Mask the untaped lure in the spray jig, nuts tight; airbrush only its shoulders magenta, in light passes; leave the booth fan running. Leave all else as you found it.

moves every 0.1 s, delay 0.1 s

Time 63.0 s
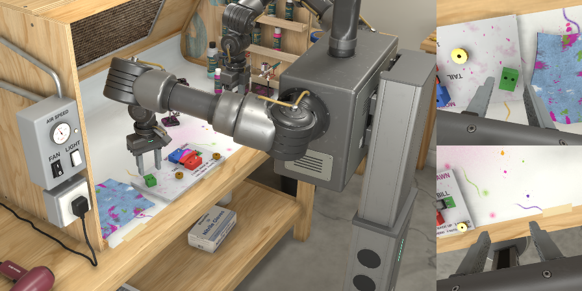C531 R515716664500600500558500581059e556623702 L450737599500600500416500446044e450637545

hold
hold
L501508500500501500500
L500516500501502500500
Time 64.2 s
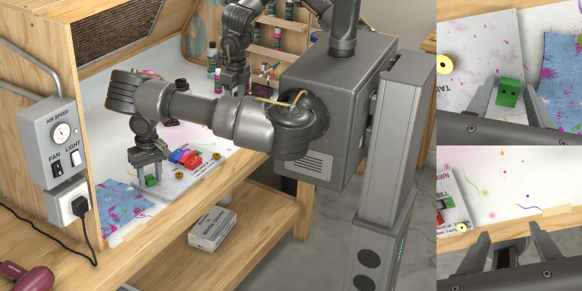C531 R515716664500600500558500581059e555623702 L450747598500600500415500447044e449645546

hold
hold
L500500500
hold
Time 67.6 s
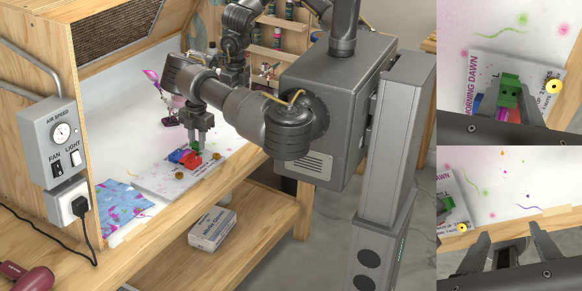C531 R515716664500600500558500581059e555623702 L484743641500600500581500442027e478652585

L500502500
hold
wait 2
L500502500
L500504500
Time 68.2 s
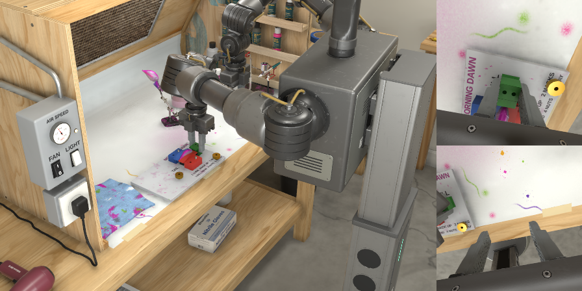C531 R515716664500600500558500581059e555623702 L483745641500600500581500442027e478653585

L501507500
L501507500
L500505500
hold
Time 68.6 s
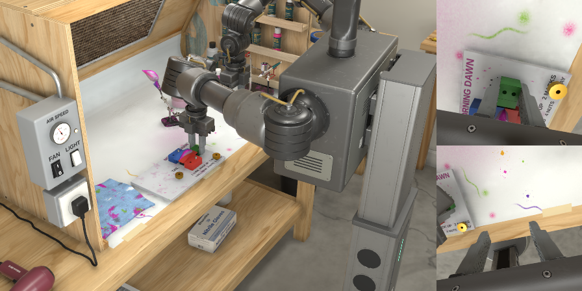C531 R515716664500600500558500581059e555623702 L484747641500600500581500442027e479654585

L500501500
hold
hold
L500501500500500500510
L500501500500500500508
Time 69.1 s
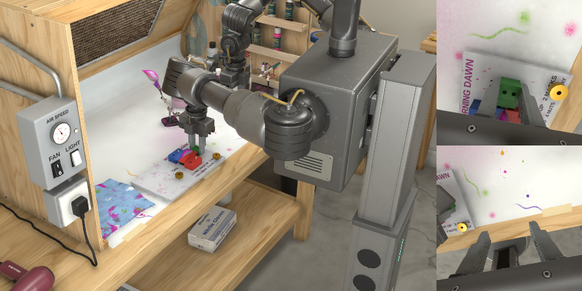C531 R515716664500600500558500581059e555623702 L484747642499600500581500442027e479654586

hold
hold
hold
hold
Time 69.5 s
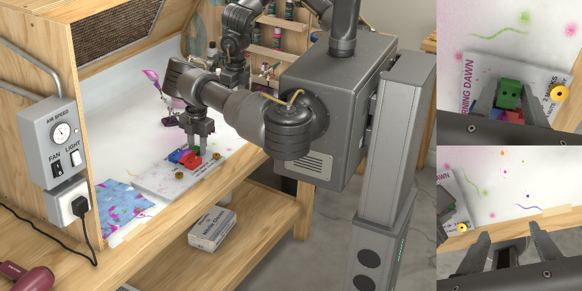C531 R515716664500600500558500581059e555623702 L484748642500600500581500442035e479655586

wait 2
L500488500
R500500499 L500477499
R498502495 L499470497
R495507489500499500494 L497472492
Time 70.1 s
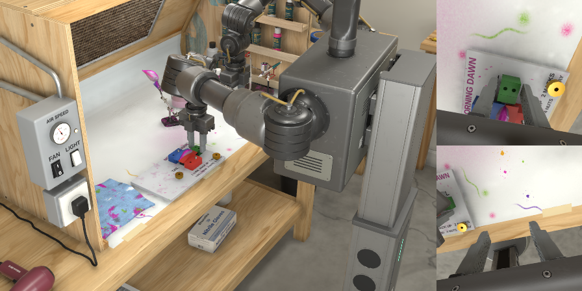C531 R514716664500600500558500581059e555623702 L483743642499600500581500442035e478652585

R489515478500497500500 L490476480e479475480
R483523466500494500493 L483482466e472472470
R479528456500493500500 L478487454e466477461
R477530452500492500496 L476488448500500499500
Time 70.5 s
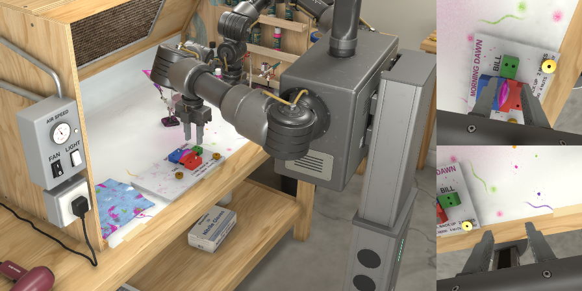C531 R511722657500600500555500584048e547626698 L480734635499600500581501442035e471642578

R478529454500493500500 L476488445
R481526461500494501500 L476488446
R487518472500496501500 L476488447
R492512482500497501500 L476487447e478485447
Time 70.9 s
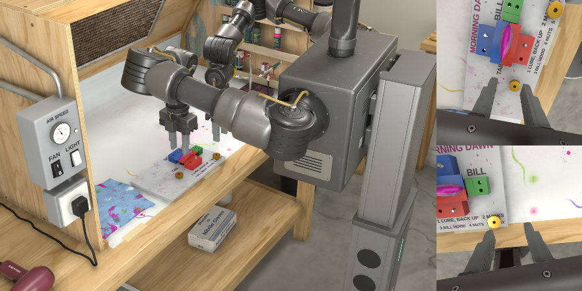C531 R501734637500600500545500589044e528637682 L469728611500600501581501442035e453636553

R496505492 L476488447
R499502497500499500500 L475487446
L476488447
L476488447e492489445
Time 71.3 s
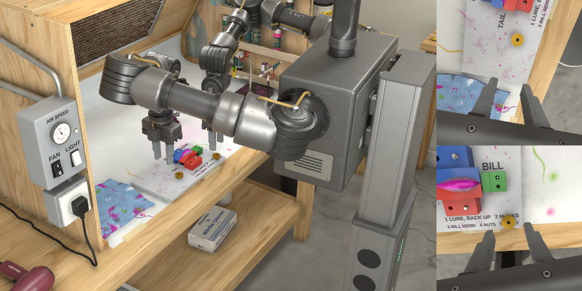C531 R499737634500600500544500590044e526638680 L460724592500600500581500442035e448632537

L478490452e498482454
L481490458e501481460
L487492471
L492496481
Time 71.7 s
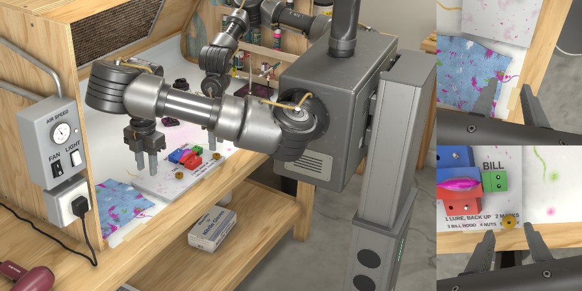C531 R499736634500600500543500590044e526638680 L451720573500600500581500442035e446626517

L496499492
hold
hold
L500499500
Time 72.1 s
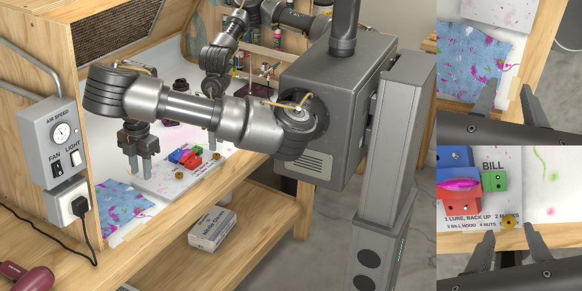C531 R499737634500600500543500590044e526638680 L448719568500600500581500442035e446625512

hold
R500506500
R500517500
R500524500e497517499
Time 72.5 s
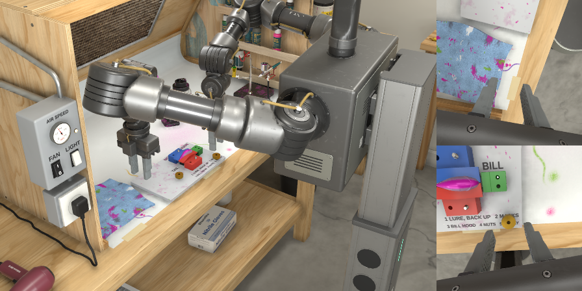C531 R499737634500600500543500590044e526639680 L448718568500600500581500442035e446625512

R500523500e497515498
R500516500e498509499
R500507500
hold
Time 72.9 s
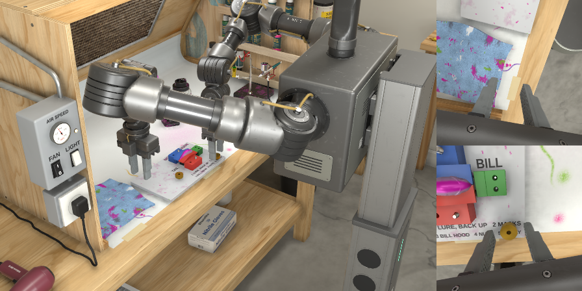C531 R499746634500600500543500590044e525645679 L448718568500600500581500442035e446625512

hold
R500500500500500500471
hold
hold
hold
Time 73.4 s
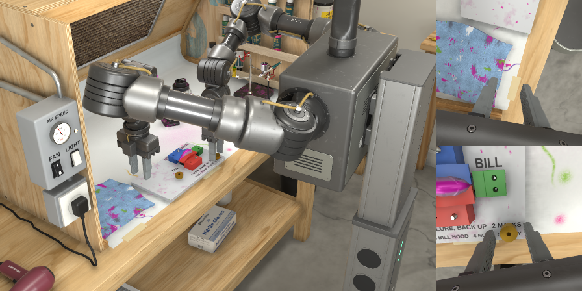C531 R499746634500600500543500590028e525645679 L448718568500600500581500442035e446625512

hold
hold
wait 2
R500487500
R500476500
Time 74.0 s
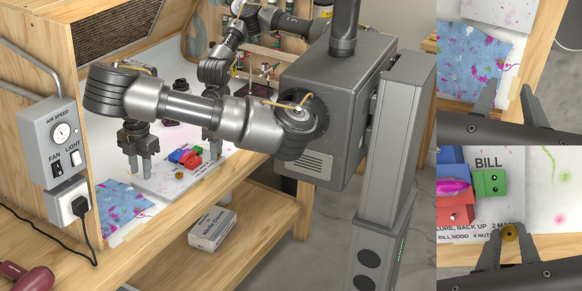C531 R499746634500600500543500590025e525645679 L448718568500600500581500442035e446625512

R498471499500498501500
R496475498500493500500
R495483497500479500500
R494492497500465500500
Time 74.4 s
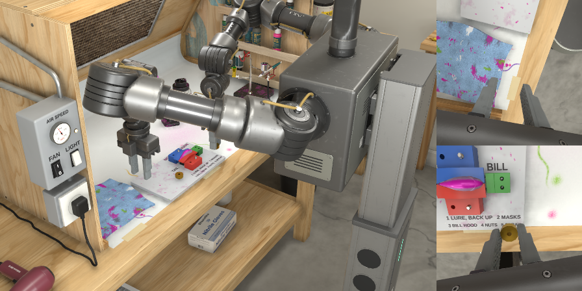C531 R498735633500600500532500595025e526637679 L448718568500600500581500442035e446625512

R493497496500455500500e496490491
R492498496500452500500e496489491
R492499496500451500500e495490489
R491500495500451500500
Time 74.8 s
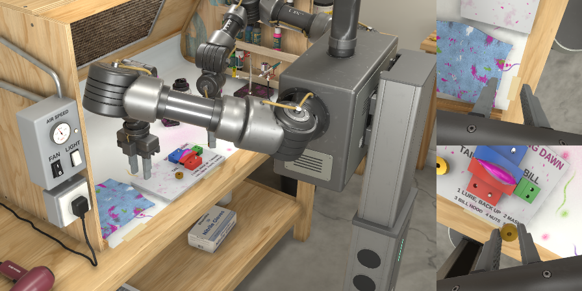C531 R495734632500600500477500597025e524634676 L448718568500600500581500442035e446625512

R491501495500451500500
R491500495500452500500
R491500495500451500500
R490500495500451500500
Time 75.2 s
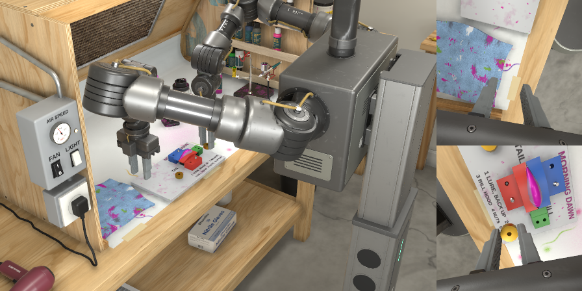C531 R492735630500600500421500562025e522631672 L448718568500600500581500442035e446625512

R490500495500451500500e495490485
R490500495500451500500e495489484
R491500496500451500500
R491500495500452500500
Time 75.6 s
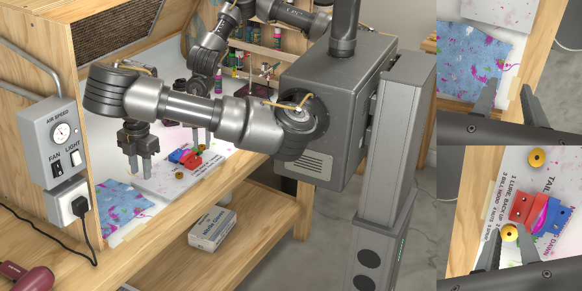C531 R487735628500600500400500490025e519627665 L448718568500600500581500442035e446625512

R491500495500452500500
R491500495500455500500
R493500497500465500500
R496500498500476501500
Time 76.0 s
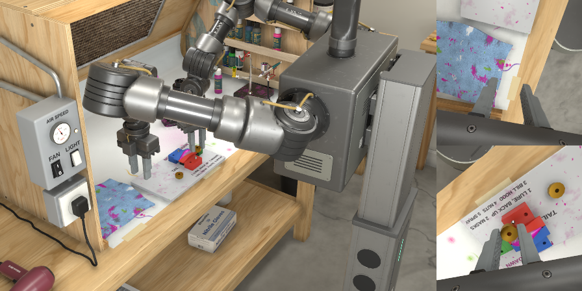C531 R484735626500600500421500439025e518625660 L448718568500600500581500442035e446625512

R498500499500488501500
hold
hold
R500500500500500500500
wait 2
R501505500
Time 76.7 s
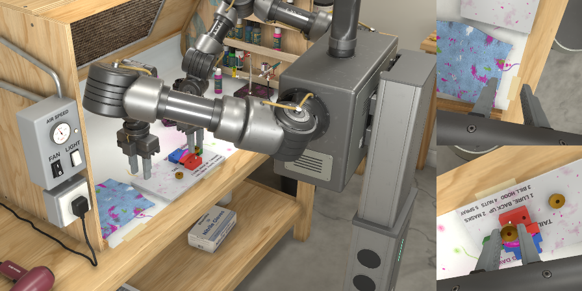C531 R483735626499600500431499428025e517624658 L448718568500600500581500442035e446625512

R501510499
R501513499
R500511499
R500507500
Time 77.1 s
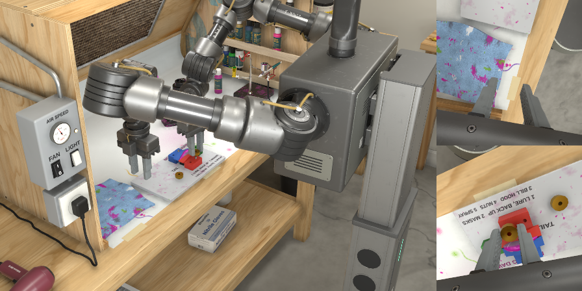C531 R483738626499600500431499428025e517626658 L448718568500600500581500442035e446625512

hold
hold
R500500500500524500500
R500500500500549500500
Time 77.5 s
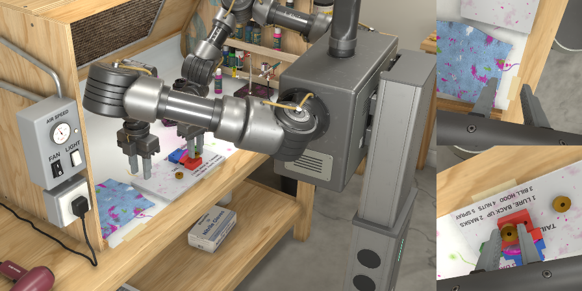C531 R483740626499600500431500428025e516628658 L448718568500600500581500442035e446625512

R500500500499564500500e501513510
R500500500499564500500
R500501500500565500500
R500501500500565500500
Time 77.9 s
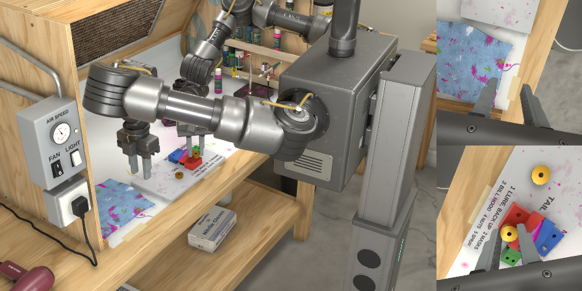C531 R483740626500600500400500506025e517634663 L448718568500600500581500442035e446625512

R499501500500565500500
R499501500499565500500
R499501500499565500500
R499501501500564500500e502513508
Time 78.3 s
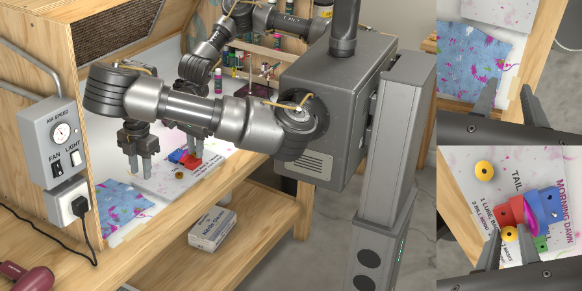C531 R483740626500600500443500582025e517641666 L448718568500600500581500442035e446625512

R499501501500565500500
R499501501500565500500
R500501501500566500500e502510506
R500501501500565501500e501503503
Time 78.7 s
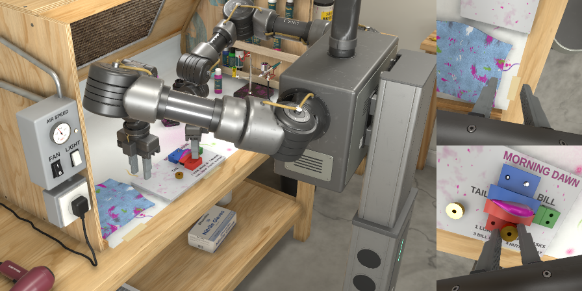C531 R483740626500600500518500598025e518645668 L448718568500600500581500442035e446625512

R500501501500566500500
R500501501500565500500e500499501
R500501501500564500500
R500501501500565500500e500498500
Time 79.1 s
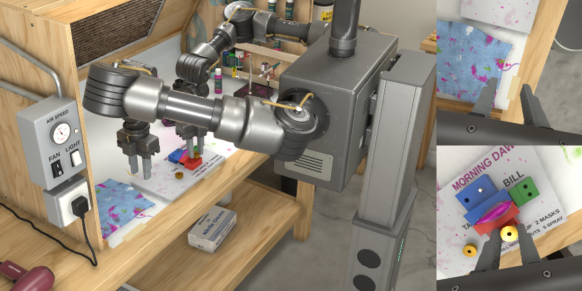C531 R483740626500600500588500547025e518646669 L448718568500600500581500442035e446625512

R500501501500566501500e501501503
R501501501500565500500e500495500
R501501501500564500500
R501501501500565500500e500497500
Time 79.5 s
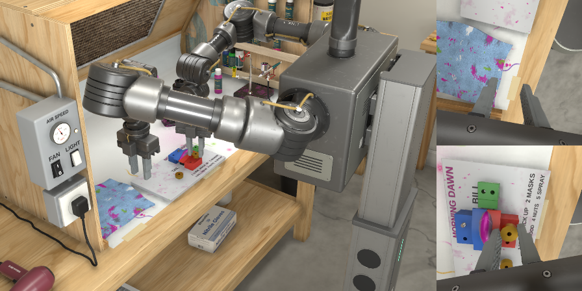C531 R483740626500600500592500461025e518646669 L448718568500600500581500442035e446625512

R501501501500565500500
R501501501500561500500e500497500
R501501501500540500500
hold
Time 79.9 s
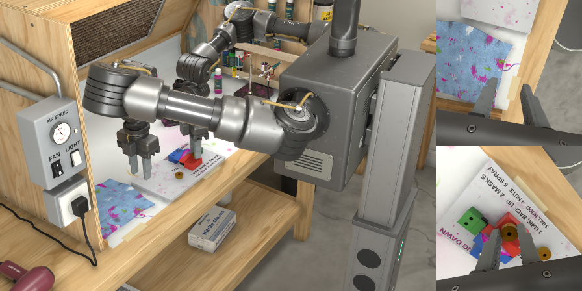C531 R483740626500600499529500404025e518646669 L448719568500600500581500442035e446625512

hold
R501501501500500500500
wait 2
R501501501500499500510
R501501501500499500506
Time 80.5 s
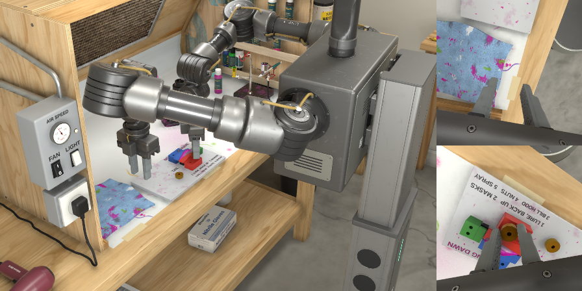C531 R483740626499600500513500401025e518646669 L448718568500600500581500442035e446625512

hold
hold
R500499499500487500500e499493497
R499499499500463500500
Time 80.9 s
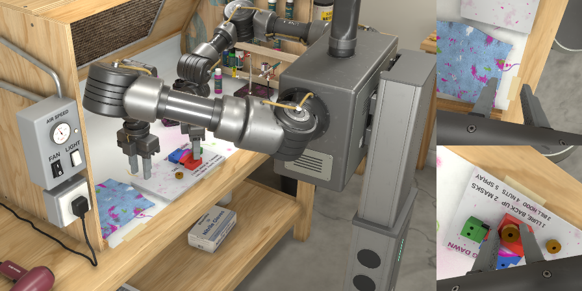C531 R483740626500600500515500401031e518646669 L448718568500600500581500442035e446625512

R499496499500443500500
R500493500500436500500e499479494
R500492500501435500500e498477490
R500495500501435500500e498480490
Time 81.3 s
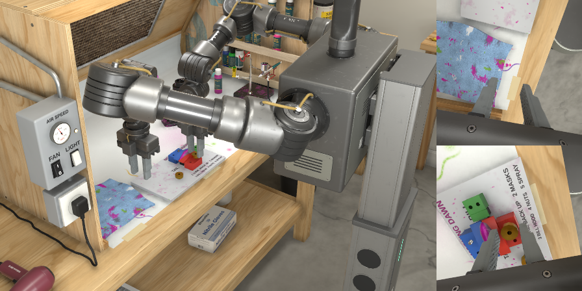C531 R483739626500600500579500438031e518640667 L448718568500600500581500442035e446625512

R500499499500436500500e499484492
R500500500500435500500
R500500500500435500500
R500499501500434500500
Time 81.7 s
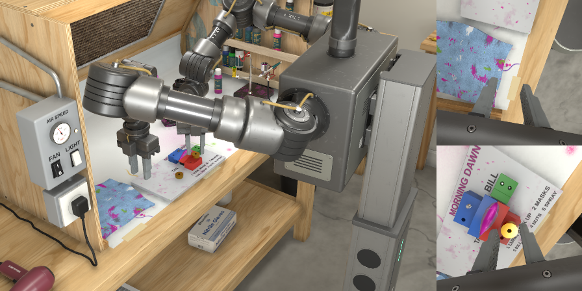C531 R483738626500600500597500523031e517633663 L448718568500600500581500442035e446625512

R500499500500435500500
R501500500500436500500e500491495
R500500500500435500500e500499500
R500500501500435500500
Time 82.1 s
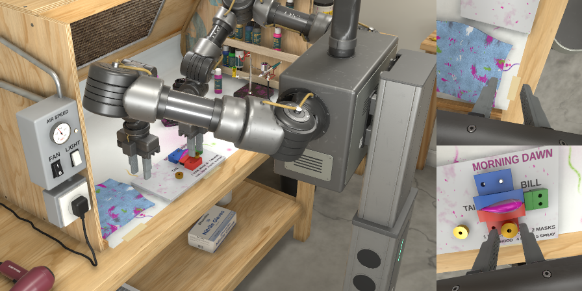C531 R483738626500600500543500590031e517629660 L448718568500600500581500442035e446625512

R500500500500435500500e500502501
R500500500500435501500e500501500
R500500499500435500500e500502501
R500499501500434500500e500501501
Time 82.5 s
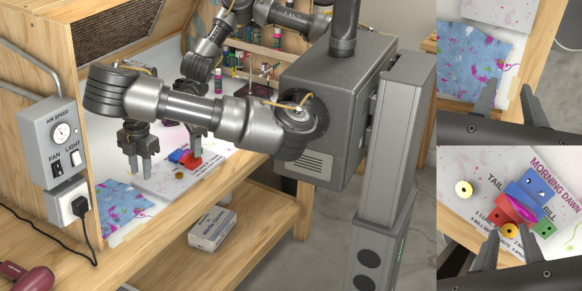C531 R483738626500600500446500584031e517629660 L448718568500600500581500442035e446625512

R500500500500435500500
R500500500500435500500e500502501
R500500500500436500500
R501500500500435500500e501501503
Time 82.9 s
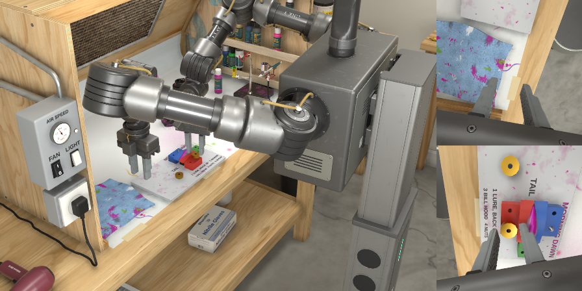C531 R483738626500600500402500522031e517629660 L448718568500600500581500442035e446625512

R500502500500435500500
R501506500500435500500
R500507500500448500500
R500504500500472500500
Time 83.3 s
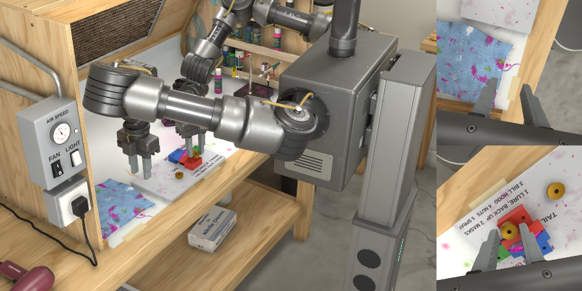C531 R483739626500600500422500438031e516628659 L448718568500600500581500442035e446625512

R500501500500492500484
hold
hold
hold
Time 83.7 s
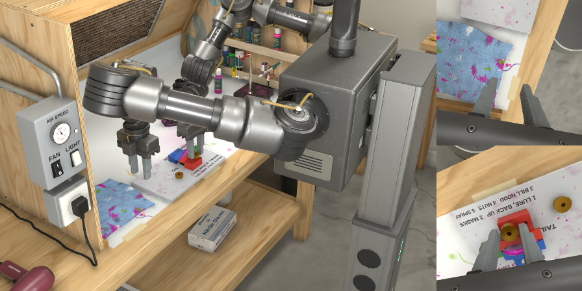C531 R483740626500600500431500427025e516627657 L448718568500600500581500442035e446625512

hold
hold
R500500500500514500500
R500500500500537500500
R500500500500557500500
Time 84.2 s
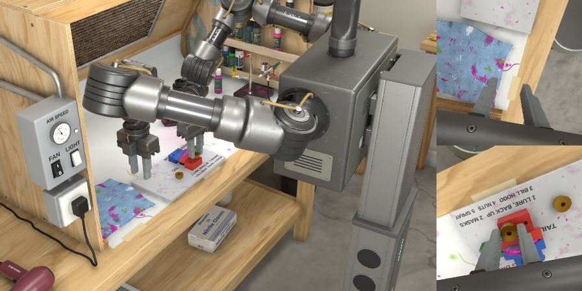C531 R483740626500600500423500437025e516629659 L448718568500600500581500442035e446625512

R500500500500563500500
R500500500500564500500
R500500500500564500500
R500500500500566500500
